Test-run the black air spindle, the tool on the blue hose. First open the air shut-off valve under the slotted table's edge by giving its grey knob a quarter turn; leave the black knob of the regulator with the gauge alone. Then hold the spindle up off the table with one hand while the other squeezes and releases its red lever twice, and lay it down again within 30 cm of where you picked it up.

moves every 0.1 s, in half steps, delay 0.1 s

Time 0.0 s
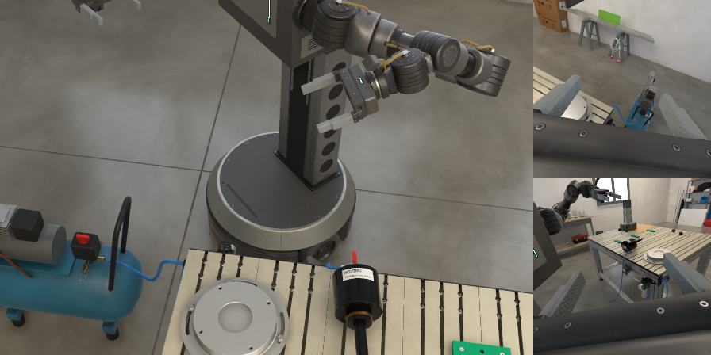C550 R413781620571507430431486429110e380802728 L528762516407529477477503597110e633779565

hold
R500504500 L500504500
R500516500e500516500 L500516500e500516500
R500534500e500534500 L500534500e500534500
R500550500e500550500 L500550500e501548502
R500560500e501554502 L500560500e502554504
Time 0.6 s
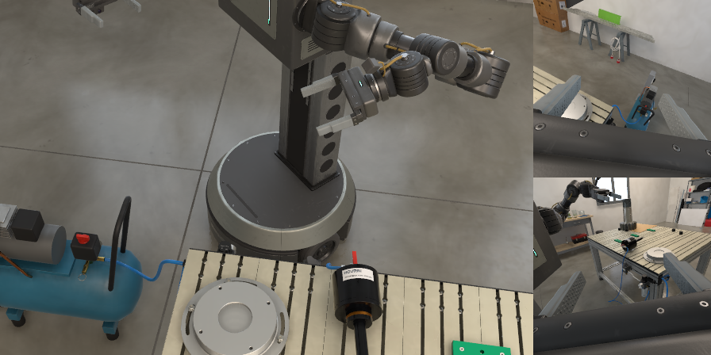C550 R414786620571507430431487429110e380807728 L528766516407529477477503597110e633784566

R500558500e501552502 L500558500e502554504
R500554500e501552502 L501552502e501552502
R500548500e500550500 L500548500e499550498
R500548500e500550500 L500548500e499548498
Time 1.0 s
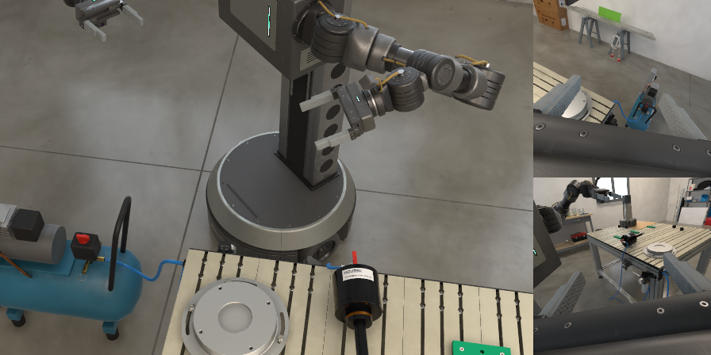C550 R413797620571507430431486429110e381817729 L528777516407529477477503597110e633794566

R500548500e500548500 L500548500e500548500
R500544500e499546498 L500544500e499546498
R500530500e498540496 L500532500e498540494
hold
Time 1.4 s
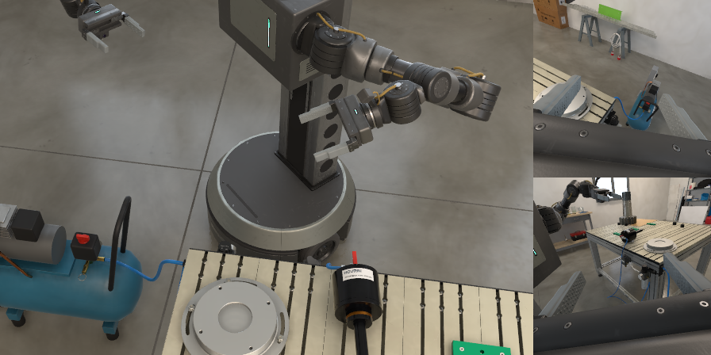C550 R413805620571507430431487429110e381826728 L528786516407529477477503597110e633803566

hold
hold
R501502502 L501500502
hold
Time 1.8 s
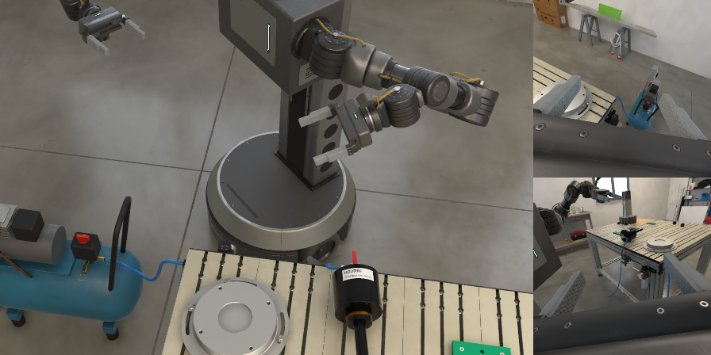C550 R413806620571507430431486429110e380827728 L528787516407529477477503597110e633804565

hold
L499510492504494498500
L496524480507486497500
L493542464510476493500
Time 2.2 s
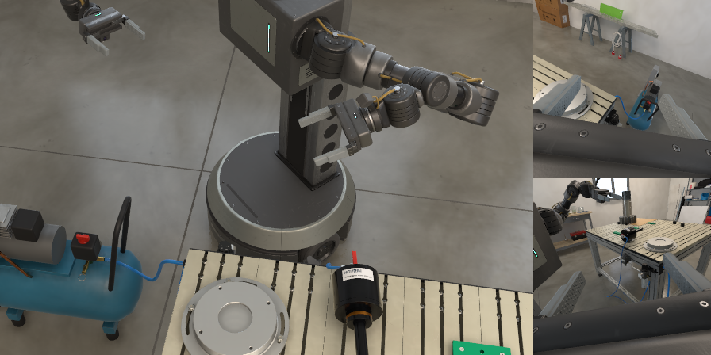C550 R414806620571507430431486429110e380827728 L528788515408530474473501596110e633803565

L492552456514470492500
L492558451516466491500
L495562452518464490497
L496562454517464489500
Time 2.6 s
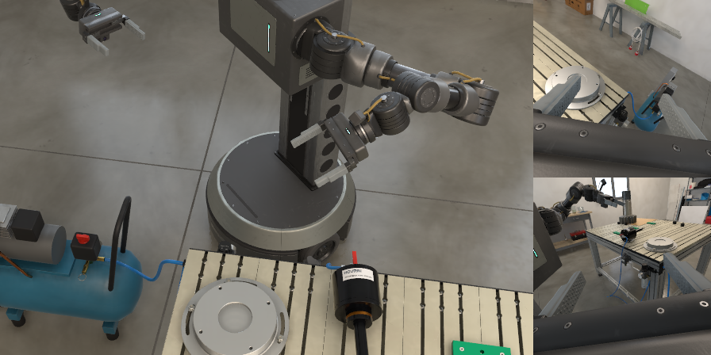C550 R413806620571507430431486429110e380827728 L526799506417539459454494589110e632800563

L497564458517464489470
L497564462518464490500
L500564465516464491463e475488463
L502566469516464491500
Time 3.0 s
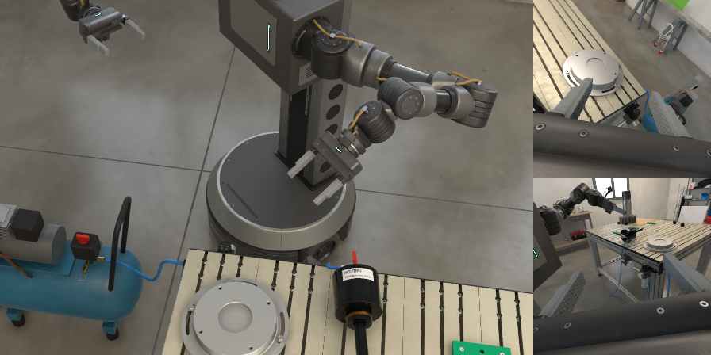C550 R413806620571507430431486429110e380827728 L526811498431549447434488574066e628796557

L502568473515466489472
L502568480517464489500
L505566487518464490500
L506568493518464490500
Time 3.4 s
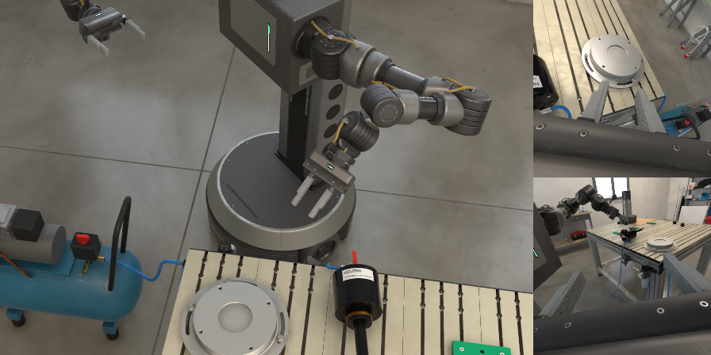C550 R413806620571507430431486429110e380827728 L526824494448559438418486555038e621794548

L508566499518466490500e444488444
L505558502515470489500e444492444
L507548506512474493500e450498454
L505538507508478494500e456496462
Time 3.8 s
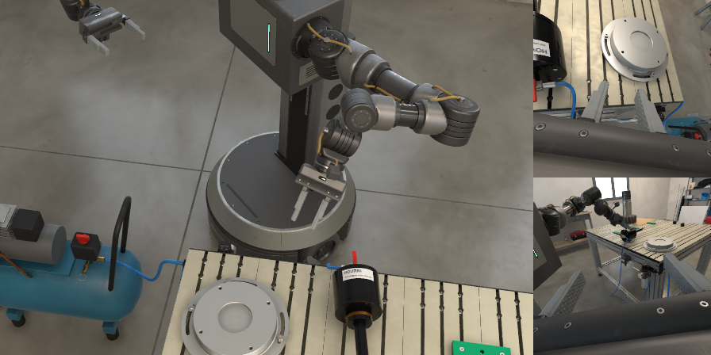C550 R413806620571507430431487429110e380827728 L527835494464568436408486536038e612792538

L508534508508480494500e461488469
L508530509508484494500e464480476
L506526508507486495500e471472482
L505524511507488495500e472466486
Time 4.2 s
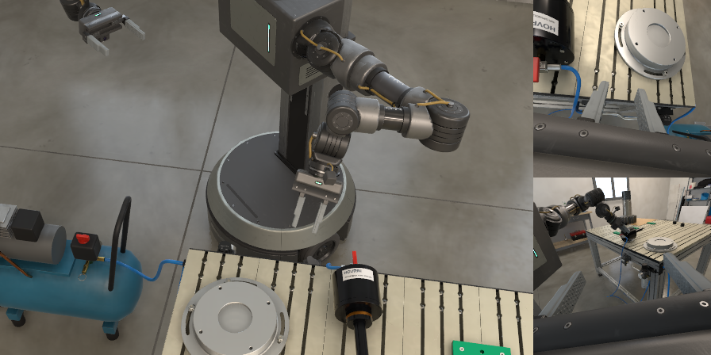C550 R413806620571507430431486429110e380827728 L529841496474572436404487525038e605789533

L505522511507488495500e470462486
L505522511507488497500e471468488
L504524514507486497500e464456487
L505530517509482496500e445428488
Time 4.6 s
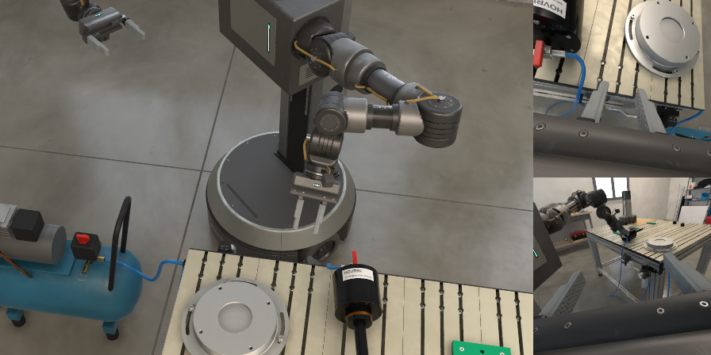C550 R413806620571507430431486429110e380827728 L529845498481576437402489516038e600782531

L506536524510480493500e425402488
L506542530512476493500e402394489
L509550537514472492500e374396490
L512554543516468491500e362420487
